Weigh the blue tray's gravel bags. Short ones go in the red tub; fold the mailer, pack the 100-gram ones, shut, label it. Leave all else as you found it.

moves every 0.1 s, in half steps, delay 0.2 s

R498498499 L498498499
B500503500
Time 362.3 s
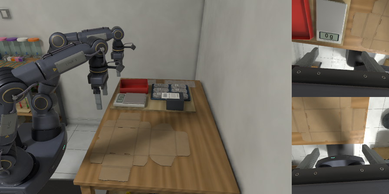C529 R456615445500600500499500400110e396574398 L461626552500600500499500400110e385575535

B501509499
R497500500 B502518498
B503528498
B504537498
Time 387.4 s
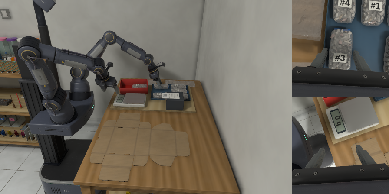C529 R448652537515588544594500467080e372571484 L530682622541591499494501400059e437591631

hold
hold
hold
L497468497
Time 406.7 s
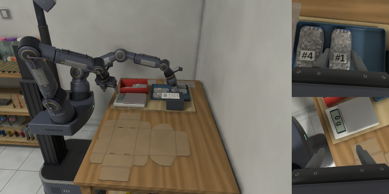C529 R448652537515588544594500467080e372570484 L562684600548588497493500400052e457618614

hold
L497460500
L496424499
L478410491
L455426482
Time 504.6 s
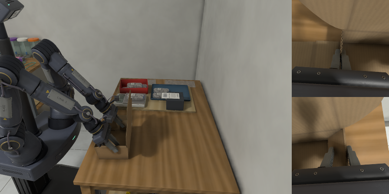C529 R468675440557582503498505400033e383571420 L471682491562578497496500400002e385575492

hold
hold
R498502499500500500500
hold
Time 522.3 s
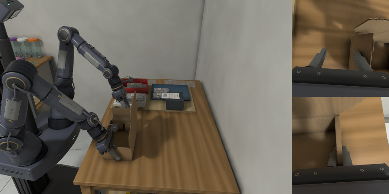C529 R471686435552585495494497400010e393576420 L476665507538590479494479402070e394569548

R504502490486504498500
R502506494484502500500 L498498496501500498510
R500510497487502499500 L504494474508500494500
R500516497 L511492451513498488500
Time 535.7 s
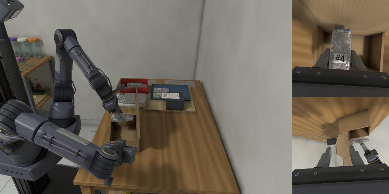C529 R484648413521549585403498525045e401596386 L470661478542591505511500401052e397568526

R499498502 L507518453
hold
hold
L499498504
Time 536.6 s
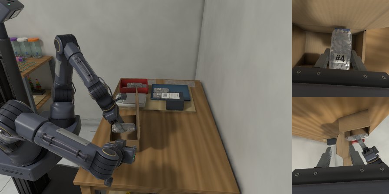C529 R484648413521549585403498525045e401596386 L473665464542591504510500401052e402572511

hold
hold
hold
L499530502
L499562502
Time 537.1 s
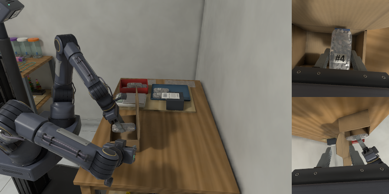C529 R484648413521549585403498525045e401596386 L473665465542591504510500401052e402572512

L499572502
L497566500
L497556500
L499548502500500500510
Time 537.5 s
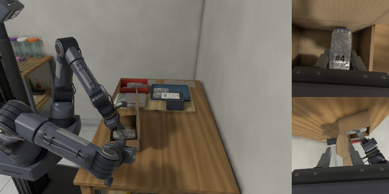C529 R484648413521549585403498525045e401596386 L473677465542591504510500401052e405574506

L499526502
hold
L497498500
hold
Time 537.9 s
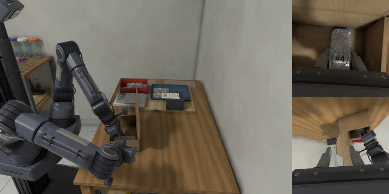C529 R484648413521549585403498525045e401596386 L473686464542591505511500401052e407578500

hold
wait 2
L500460503
L500424503
L497406503
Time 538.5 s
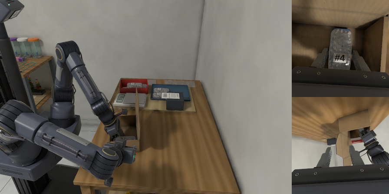C529 R484648413521549585403498525045e401596386 L473686464542591505511500401062e407578500

L496410507
L492426533
L487446563
L481472588
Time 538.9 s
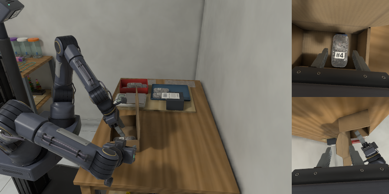C529 R484648413521549585403498525045e401596386 L473668465542591504510500401062e403572510

L480490602
L478498606
L477500608
L477500611
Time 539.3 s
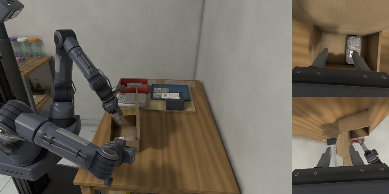C529 R484648413521549585403498525045e401596386 L470661482542591504510500401062e397568527

L478500606
L481500603
L487500606
L505502606
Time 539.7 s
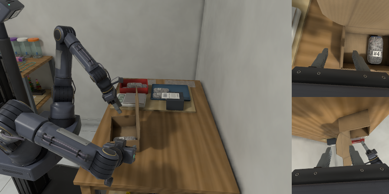C529 R484648413521549585403498525045e401596386 L465661505542591504510500401062e389568546

L527506599500502500500
L551508590500504500500
L567508581501506498500
L576510575503506500500
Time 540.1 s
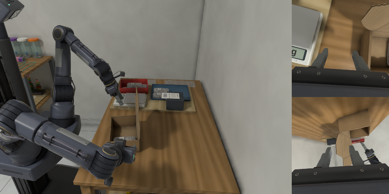C529 R484648413521549585403498525045e401596386 L467662527542591503510499400062e383570559

L575510572503506500500
L578510572501506498500
L577508573500508500500
L577510573500508500500
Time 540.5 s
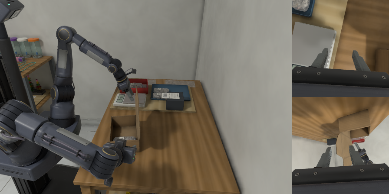C529 R484648413521549585403498525045e401596386 L483664543542591502505500400062e392569551

L577510573500508497503
L575510569500506497500
L574508570501506498500
L574510570500506500500
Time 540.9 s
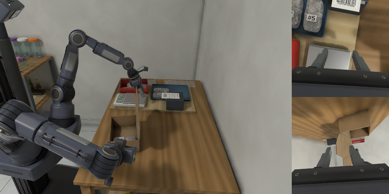C529 R484648413521549585403498525045e401596386 L500667559542591500500500400062e408574549

L575510572500506500500
L577510573501506498500
L571508565501506498500
L545504542
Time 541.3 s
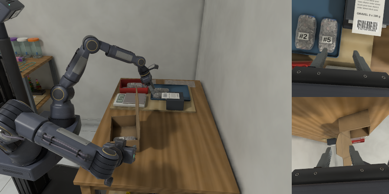C529 R484648413521549585403498525045e401596386 L517670574541591498496500400065e424584553

hold
L499494502500500497500
hold
hold
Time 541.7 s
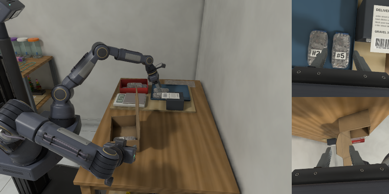C529 R484648413521549585403498525045e401596386 L527671584541591497493500400065e433593557

hold
hold
L498496496
hold
hold
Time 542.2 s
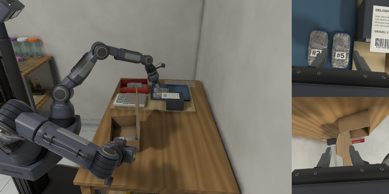C529 R484648413521549585403498525045e401596386 L527671584542591497493500400065e433593557

hold
L498522499
L500546497
L501558498
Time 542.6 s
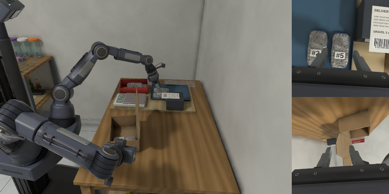C529 R484648413521549585403498525045e401596386 L527671583542591497493500400065e433593557

L498556499
L497534500
hold
L497506500502500501484
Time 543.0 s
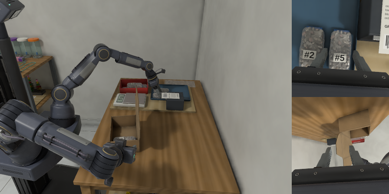C529 R484648413521549585403498525045e401596386 L527682583542591497493500400065e436596558

hold
hold
hold
hold
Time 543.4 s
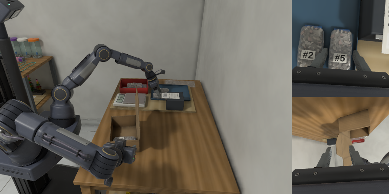C529 R484648413521549585403498525045e401596386 L527682583542590496493499400062e436597559

hold
hold
hold
L497468503
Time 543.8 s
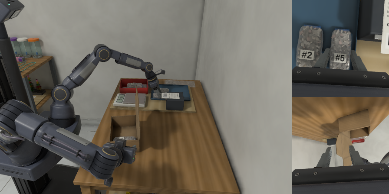C529 R484648413521549585403498525045e401596386 L527682582542590496493499400052e436597558

L497428503
L495402496
L484408488
L462434464500496500500
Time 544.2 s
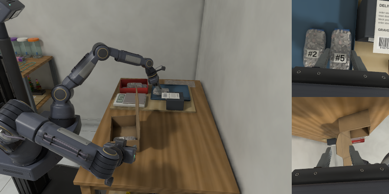C529 R484648413521549585403498525045e401596386 L527673583542591497493500400052e434594558

L438460443500494500500
L420482430500494500500
L419494429500494500500
L417498424500494500500
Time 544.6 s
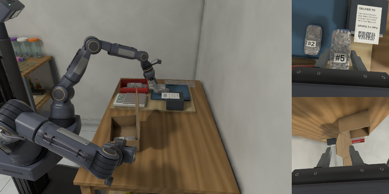C529 R484648413521549585403498525045e401596386 L517661574542591499496500400052e424584553

L417500424499494502500
L417500427499494502500
L416498426500494500500
L417498427500494500500
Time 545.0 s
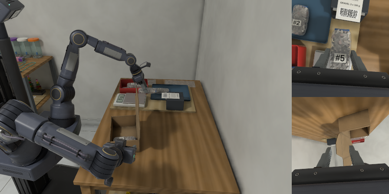C529 R484648413521549585403498525045e401596386 L500661558542591500501500400052e407574550

L417498427499494502500
L419498429499494502500
L417498424500494500500
L423500424500492500500
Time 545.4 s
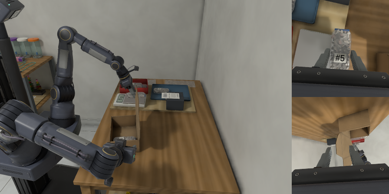C529 R484648413521549585403498525045e401596386 L482661542542591502505500400052e391570552

L430500419499492502500
L447498408
L470498401500496500500
L495500394
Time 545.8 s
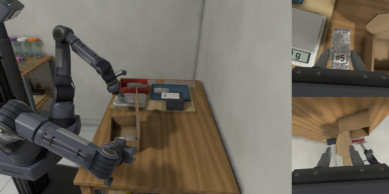C529 R484648413521549585403498525045e401596386 L466661525542591504510500400052e383570559

L514498393e545486412
L523498392
L524500391
L522514399
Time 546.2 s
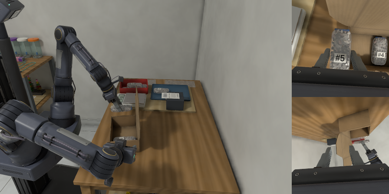C529 R484648413521549585403498525045e401596386 L466661503542591506511501401052e390568547

L519522415
L511516451
hold
hold
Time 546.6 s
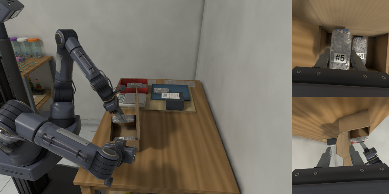C529 R484648413521549585403498525045e401596386 L471665482542591506511501401052e398568527

hold
L499500502
hold
L499516502
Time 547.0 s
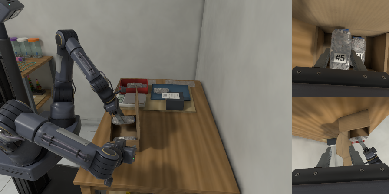C529 R484648413521549585403498525045e401596386 L471665482542591505511500401052e399569525

L499546504
L499568504
L499568504
L499562504
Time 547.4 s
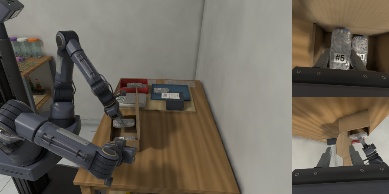C529 R484648413521549585403498525045e401596386 L471672482542591505511500401052e401569522

L497554503
L497538503500500500510
L499516502
hold
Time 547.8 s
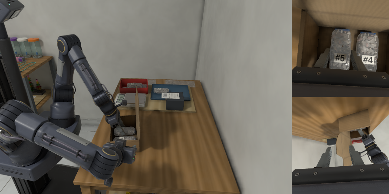C529 R484648413521549585403498525045e401596386 L471685482542591505511501401052e405573513

L499500502
R499498502
hold
hold
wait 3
